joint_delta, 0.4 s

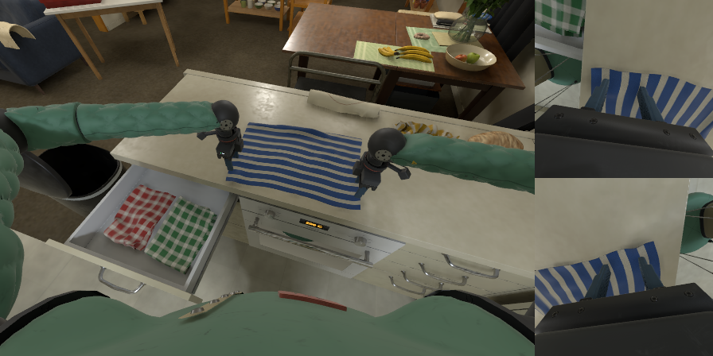R joints 58 69 -82 131 -114 81 -12, 523 -311 955, 0 0 -100, -97 26 0, 50. L joints 73 44 -94 116 71 -81 -30, 638 125 955, 0 0 -100, 97 -25 0, 51. Torso joints 829. Base. Head 0 55. Camera 127 -1 1580, 57 0 -82, 0 -100 0

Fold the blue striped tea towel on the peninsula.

R531480526435550520462500 L524463516423539490470500 B500500500
